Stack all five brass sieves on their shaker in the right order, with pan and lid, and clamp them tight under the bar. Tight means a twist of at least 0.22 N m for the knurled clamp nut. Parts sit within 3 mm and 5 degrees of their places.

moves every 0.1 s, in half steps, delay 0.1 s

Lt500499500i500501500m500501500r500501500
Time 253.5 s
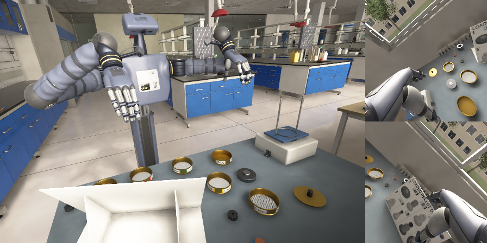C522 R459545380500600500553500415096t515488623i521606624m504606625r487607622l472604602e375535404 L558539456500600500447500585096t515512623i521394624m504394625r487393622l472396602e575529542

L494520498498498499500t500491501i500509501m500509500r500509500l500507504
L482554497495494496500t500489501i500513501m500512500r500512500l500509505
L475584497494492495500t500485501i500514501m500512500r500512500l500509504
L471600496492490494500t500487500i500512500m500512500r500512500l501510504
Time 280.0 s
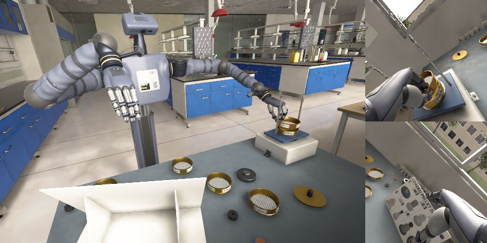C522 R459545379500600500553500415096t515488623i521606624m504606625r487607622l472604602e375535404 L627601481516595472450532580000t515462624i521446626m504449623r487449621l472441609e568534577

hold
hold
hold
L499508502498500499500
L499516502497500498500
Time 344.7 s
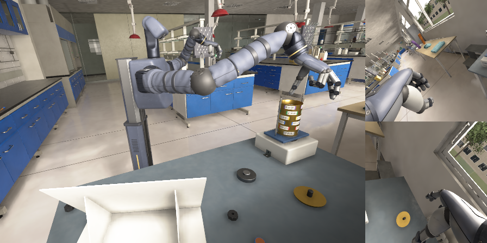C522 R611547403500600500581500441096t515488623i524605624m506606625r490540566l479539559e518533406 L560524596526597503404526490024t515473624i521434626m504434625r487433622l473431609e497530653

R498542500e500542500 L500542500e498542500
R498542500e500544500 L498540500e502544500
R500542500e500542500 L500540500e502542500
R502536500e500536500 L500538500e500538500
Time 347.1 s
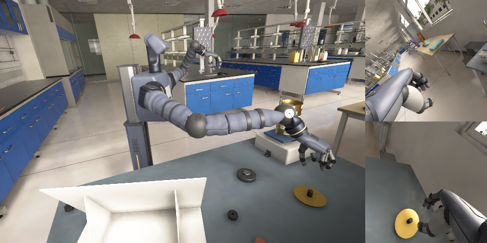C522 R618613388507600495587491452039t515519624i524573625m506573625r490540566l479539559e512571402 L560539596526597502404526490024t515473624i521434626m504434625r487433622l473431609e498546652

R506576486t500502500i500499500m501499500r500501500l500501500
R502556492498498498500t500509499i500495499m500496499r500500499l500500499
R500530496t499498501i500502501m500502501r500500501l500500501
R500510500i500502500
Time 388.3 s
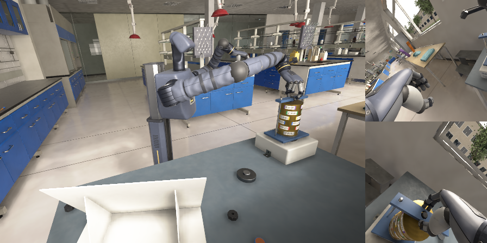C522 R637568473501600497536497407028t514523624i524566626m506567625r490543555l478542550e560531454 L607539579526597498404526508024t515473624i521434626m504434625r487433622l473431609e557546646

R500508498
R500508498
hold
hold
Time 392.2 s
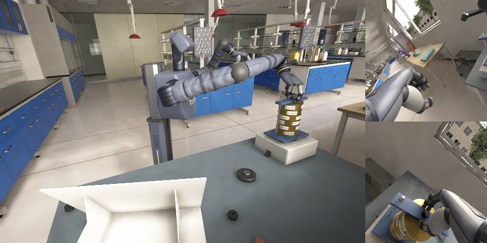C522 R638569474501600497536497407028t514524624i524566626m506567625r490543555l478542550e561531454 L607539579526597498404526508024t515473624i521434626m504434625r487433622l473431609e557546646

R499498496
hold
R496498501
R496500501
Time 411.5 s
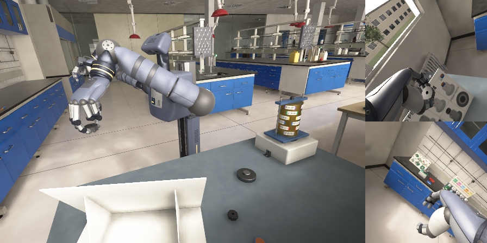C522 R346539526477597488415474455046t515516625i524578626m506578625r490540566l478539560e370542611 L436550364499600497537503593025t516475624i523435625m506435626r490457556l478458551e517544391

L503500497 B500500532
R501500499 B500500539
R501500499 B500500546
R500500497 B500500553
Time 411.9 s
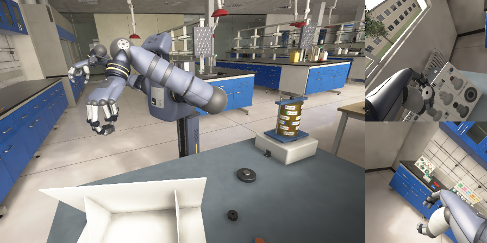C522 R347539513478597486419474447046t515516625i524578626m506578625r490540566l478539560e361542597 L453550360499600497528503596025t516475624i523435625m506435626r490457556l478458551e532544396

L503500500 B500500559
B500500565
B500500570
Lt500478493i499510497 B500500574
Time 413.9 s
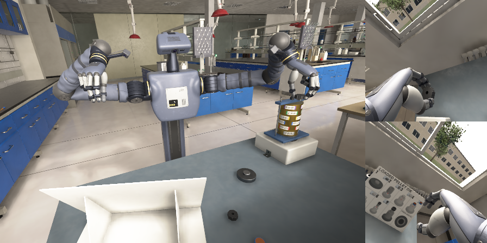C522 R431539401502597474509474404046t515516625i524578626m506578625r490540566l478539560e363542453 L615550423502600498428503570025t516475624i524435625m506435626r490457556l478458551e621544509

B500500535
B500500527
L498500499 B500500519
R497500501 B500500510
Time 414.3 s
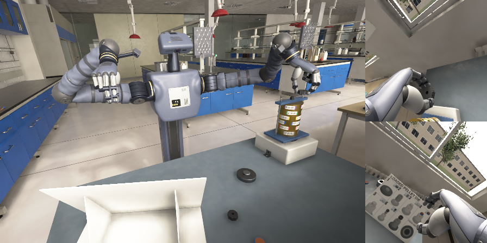C522 R444539396505597474519474405046t515516625i524578626m506578625r490540566l478539560e369542443 L625550436502600498422503562025t516475624i524435625m506435626r490457556l478458551e622544521

L497500496
hold
hold
hold
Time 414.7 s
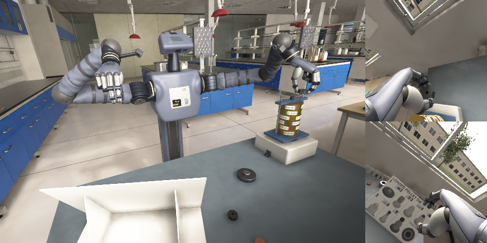C522 R445539396505597474520474405046t515516625i524578626m506578625r490540566l478539560e370542443 L625550438502600498421503562025t516475624i524435625m506435626r490457556l478458551e622544521

hold
L520496526500488500500
L540494553500478500500
L557498573500480500500
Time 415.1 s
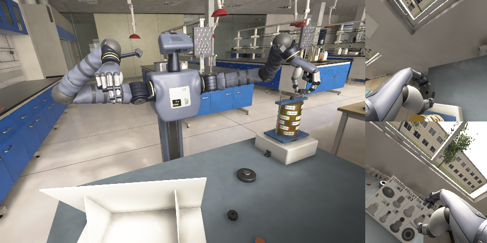C522 R445539396505597474520474405046t515516625i524578626m506578625r490540566l478539560e370542443 L628549441503600498418503557025t516475624i524435625m506435626r490457556l478458551e622544525

L564508581500486500500
L566514584
L562512584500494500500
L557502584500484500500
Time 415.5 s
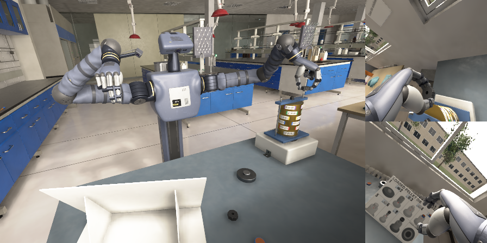C522 R445539396505597474520474405046t515516625i524578626m506578625r490540566l478539560e370542443 L642551458503600498413503549025t516475624i524435625m506435626r490457556l478458551e623548541

L553492584501472498500
L544488575501466498500
L533492562500464500500t500477493i498510497
L523506546502468501500t500474491i498512496m499514494
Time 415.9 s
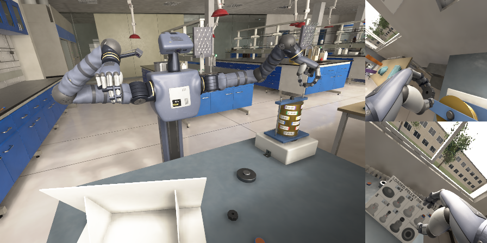C522 R445539396505597474520474405046t515516625i524578626m506578625r490540566l478539560e370542443 L652550475503600498405504531025t516475624i524435625m506435626r490457556l478458551e621549549

L517524532502476501500t501472491i498513496
L508540515
L502544505501496498500
L499530502
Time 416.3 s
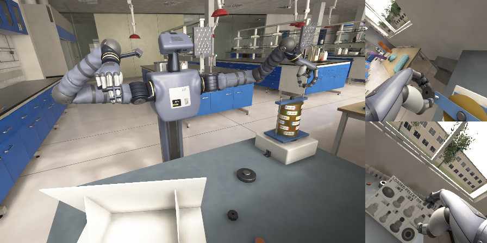C522 R445539396505597474520474405046t515516625i524578626m506578625r490540566l478539560e370542443 L655557481503600500401503517024t515475624i524435625m505435626r490457556l478458551e620551554

L500512500500500500500
hold
hold
hold
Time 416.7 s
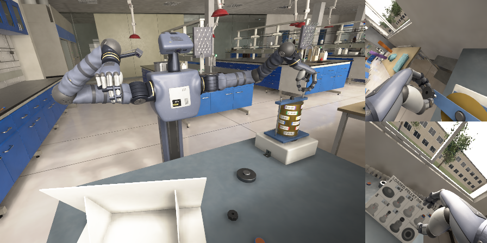C522 R445539396505597474520474405046t515516625i524578626m506578625r490540566l478539560e370542443 L655559481503600500401503517024t515475624i524435625m505435626r490457556l478458551e620551555

hold
hold
hold
L501500503
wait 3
L498506499501500503500
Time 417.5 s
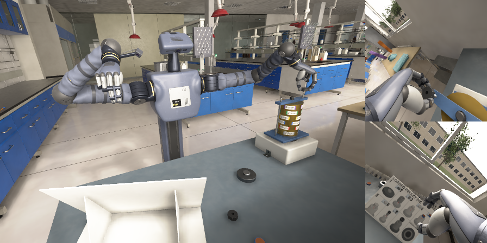C522 R445539396505597474520474405046t515516625i524578626m506578625r490540566l478539560e370542443 L655559481503600500401503517024t515475624i524435625m505435626r490457556l478458551e620552555

L498514499503500504500
L501516498503500504500
L500512500
L500506500
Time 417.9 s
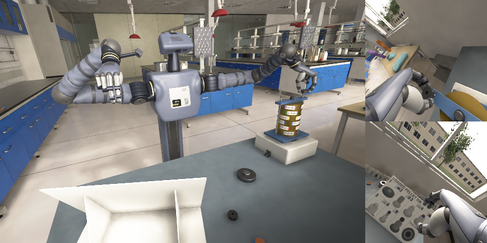C522 R445539396505597474520474405046t515516625i524578626m506578625r490540566l478539560e370542443 L655561481501600501401501517024t515475624i524435625m505435626r490457556l478458551e620552555

hold
Lt503470489i498514495m500516493
hold
L498504499
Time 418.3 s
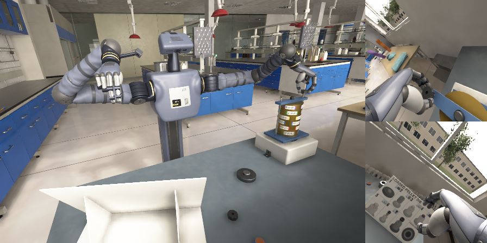C522 R445539396505597474520474405046t515516625i524578626m506578625r490540566l478539560e370542443 L655562481501600501401501517024t515474624i524435625m505435626r490457556l478458551e620552555

L498508499
L497512501
L497512501498500499500
L499508502497508496500
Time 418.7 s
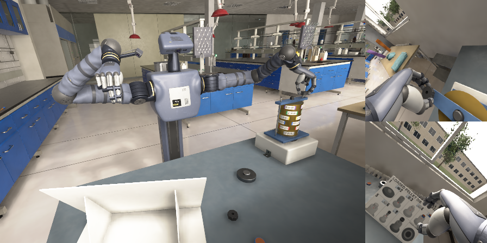C522 R445539396505597474520474405046t515516625i524578626m506578625r490540566l478539560e370542443 L655564481501600501401501516024t515474624i524435625m505435626r490457556l478458551e620552556

L499504502496544498500
L497500501498582499500
L497500501500602500500
L499500502500606500500
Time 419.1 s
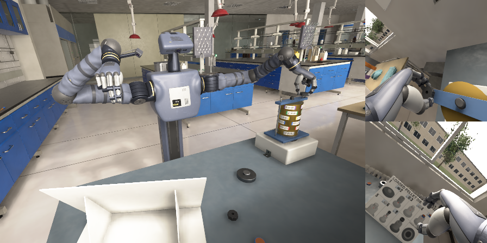C522 R445539396505597474520474405046t515516625i524578626m506578625r490540566l478539560e370542443 L655565481502600499422502562024t515474624i524435625m505435626r490457556l478458551e616553566

L499500502499606502500
L500500500499606502500i497516495
L500500500497608501500
L499500502498600499500
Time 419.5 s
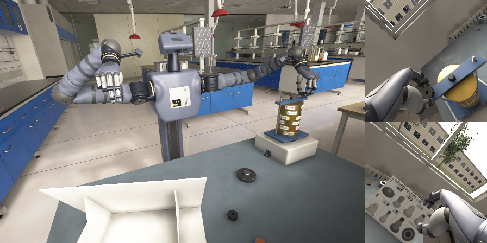C522 R445539396505597474519474405046t515516625i524578626m506578625r490540566l478539560e370542443 L655565481500600498488502599024t516474624i524435625m505435626r490457556l478458551e617553565

L499498502498562499500
R500500500 L499498502500524500500
hold
hold
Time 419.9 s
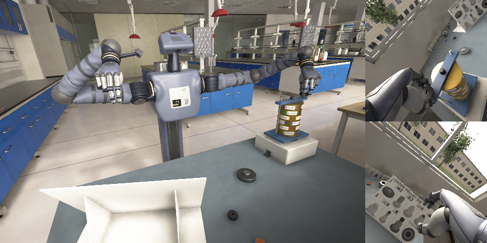C522 R445539396505597474519474405046t515516625i524578626m506578625r490540566l478539560e370542443 L655565481499600497517503599024t516474624i524435625m505435626r490457556l478458551e619553560

L499498497t500478493i498512497m501513495
L498498495t500492498i499504499m501504498
L498498487t500501500i500499500m500499500
R498500499 L499498481t500501500i500497500m499498500
L512498473t500501499i500495500m499496500
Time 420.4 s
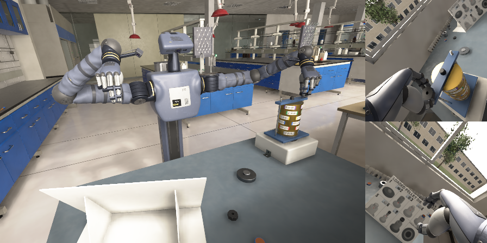C522 R445539396505596474520474406046t515516625i524578626m506578625r490540566l478539560e370542443 L655564480499600497516503599029t516479625i524435625m505436625r490457556l478458551e619553558

L525500466t500499499i500495500m499495500
L519500456t498500499i500492500m500490500r500502504l501502504
L500500453t498496499i500493500m501491500l500501503
L476500460t500493500r500502507l501502506
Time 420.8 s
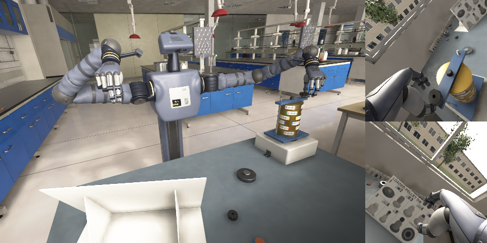C522 R445539396505596474520474406046t515516625i524578626m506578625r490540566l478539560e370542443 L659564473499600497517503599046t513489624i524427625m505427626r490458558l478459553e621552550

L457498475t503492500m501498500r500500504
L451498499t507492501m501500500r500500504l500500503
L458500523t510497501l500500502
L480500543t509502501r500500502l500500502
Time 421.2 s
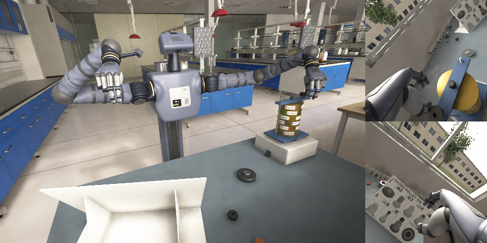C522 R445540396505597474519474405046t515516625i524578626m506578625r490540566l478539560e370542443 L651564469500600497517503598038t512477623i524424625m506423625r490459563l478460557e620553554

R503498504 L502502548t506505501
L524504535t502505501
L540504519t498507501r500501501
L546504499t494507500
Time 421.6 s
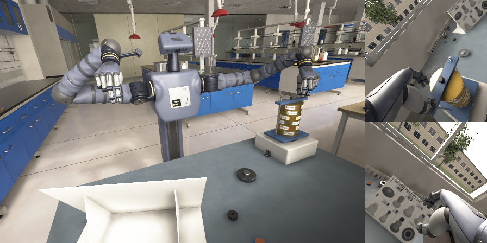C522 R445539396505596474519474405046t515516625i524578626m506578625r490540566l478539560e370542443 L652564477499600497517503599040t525479624i524424625m506424625r490459565l478460559e619553558

L544504480t492505500
L526504464t490499500
L505502453t490493500
L478500457t493489499
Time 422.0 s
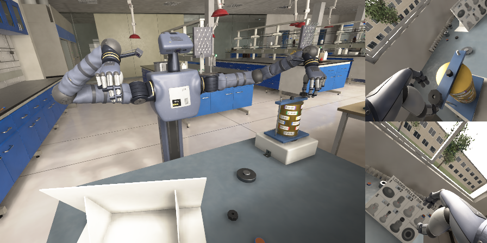C522 R445539396505596474520474406046t515516625i524578626m506578625r490540566l478539560e370542442 L658565474499600497516503599054t516493625i524424625m506424625r490460566l478460559e621553551

L458498473t498488499
R495500502 L453498500t504489500
L458500523t509494501
L479502541t510500501
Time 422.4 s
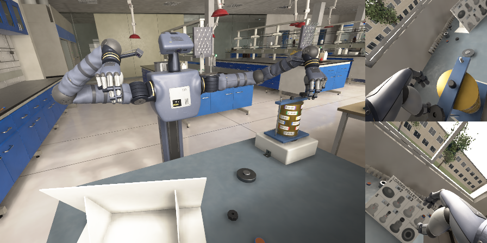C522 R445540396505597474519474405046t515516625i524578626m506578625r490540566l478539560e370542443 L651564469500600497517503598037t507476623i524424625m506424625r490460566l478460559e620553554

R501498503 L502502548t508505501
R504498500 L524504540t505509501
L542504524t500512502
R504500500 L548504503t496513502
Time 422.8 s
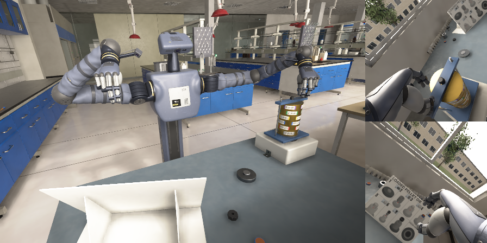C522 R444539396505596474519474405046t515516625i524578626m506578625r490540566l478539560e370542443 L651564477499600497517503599036t524475623i524424625m506424625r490460566l478460559e619553558

L548506482t492511501
L530506464t487503500
R502502496 L505504453t489496499
L477500458t491492499
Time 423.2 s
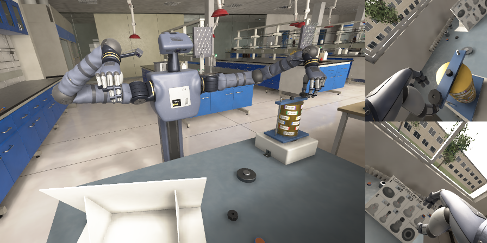C522 R446539396505596474520474406046t515516625i524578626m506578625r490540566l478539560e370542442 L659565474499600497516503599055t516494625i524424625m506424625r490460566l478460559e621553551

L458498473t497489500
L454498498t504489500
L457498522t511491501
R496498503 L474500541t513498501
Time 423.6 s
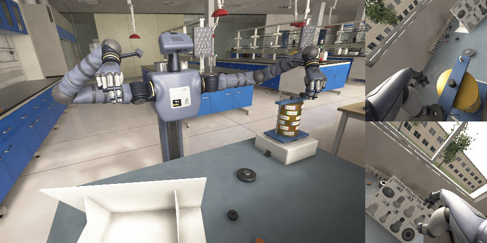C522 R445540396505597474520474405046t515516625i524578626m506578625r490540566l478539560e370542443 L652565469500600497517503598039t504478622i524424625m506424625r490460566l478460559e621553554

L499502549t512505502
R504496505 L526504541t508508502
R506498501 L543506525t503511502
R505500498 L549506501t497511501
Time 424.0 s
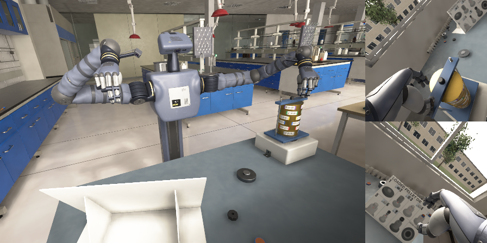C522 R445539396505596474519474405046t515516625i524578626m506578625r490540566l478539560e370542443 L651564477499600497517503599037t524475624i524424625m506424625r490460566l478460559e619553558

L544506480t493510501
L527506462t488503500e508496459
R501502498 L505504453t490496500e505494469
L478500459t490490500
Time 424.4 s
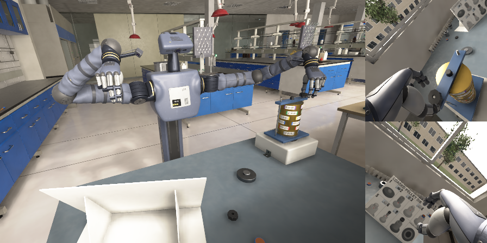C522 R446539396505596474520474406046t515516625i524578626m506578625r490540566l478539560e370542442 L658565474499600497516503599057t518496624i524424625m506424625r490460566l478460559e621552551

L458500473t496486500
L452498497t503485500
L456498520t512487501
L475500539t514496501
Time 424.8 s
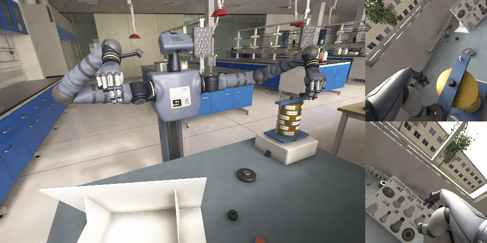C522 R445540396505597474519474405046t515516625i524578626m506578625r490540566l478539560e370542443 L652565469500600497518503598038t504477623i524424625m506424625r490460566l478460559e620553554

R500498504 L499502549t512503501
R505498503 L524504544t508507501
L541506533t503511502
L535506527t497513502
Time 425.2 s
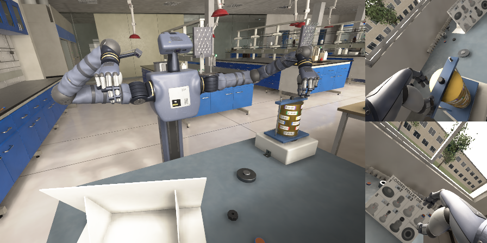C522 R445539396505596474519474405046t515516625i524578626m506578625r490540566l478539560e370542443 L651565477499600497517503598034t524473623i524424625m506424625r490460566l478460559e619553559

L520504522t493512502
L509502514t492507500
Lt495501500
R496500500 L498498499t496498500
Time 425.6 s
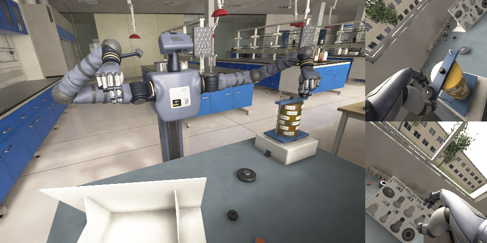C522 R445539396505597474520474405046t515516625i524578626m506578625r490540566l478539560e370542442 L655565481499600497516503599047t518486625i524424625m506424625r490460566l478460559e619553560

Lt498497500
hold
hold
L500474500t500501500i500498500m500498500
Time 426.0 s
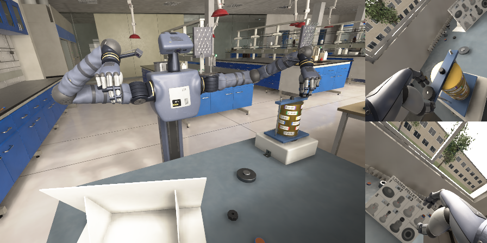C522 R445539396505597474520474405046t515516625i524578626m506578625r490540566l478539560e370542443 L655565481499600497516503599045t515484625i524424625m506424625r490460566l478460559e619553560

L496450498
L489450490
L479464480
L466482466
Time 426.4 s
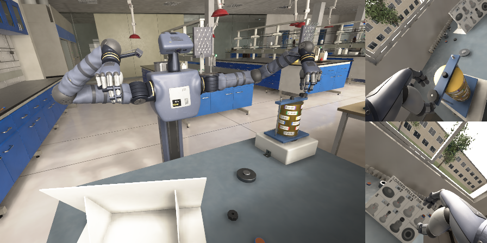C522 R445539396505597474520474405046t515516625i524578626m506578625r490540566l478539560e370542443 L654557480499600497516503599047t515484625i524422625m506422625r490460566l478460559e620552555

L452496454
L438506441500502500500
L428514431
L424520426
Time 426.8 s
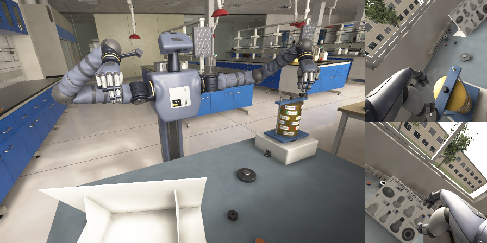C522 R445539396505597474520474405046t515516625i524578626m506578625r490540566l478539560e370542443 L643556469500600497517503598047t515484625i524422625m506422625r490460566l478460559e621552551

L424522426
L424524426499498502500e504500471
L425524427499496502500e505496464
L425524427498496499500
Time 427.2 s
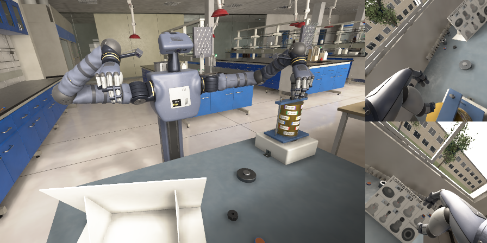C522 R445539396505597474520474405046t515516625i524578626m506578625r490540566l478539560e370542443 L626561453499600498516503599047t515484625i524422625m506422625r490460566l478460559e622552544

L425526427498496499500
L425528427500494500500
L426528425500494500500
L426528425499492502500
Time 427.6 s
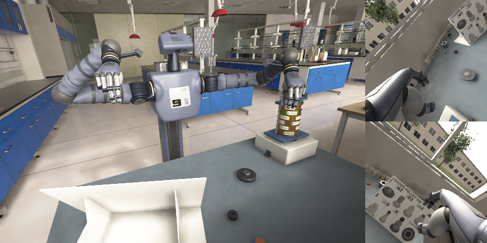C522 R445539396505597474520474405046t515516625i524578626m506578625r490540566l478539560e370542443 L610567437500600498512502599047t515484625i524422625m506422625r490460566l478460559e623553532

L425526427497492501500e494498429
L425526427498490499500
L425526427498490499500
L424528426500492500500
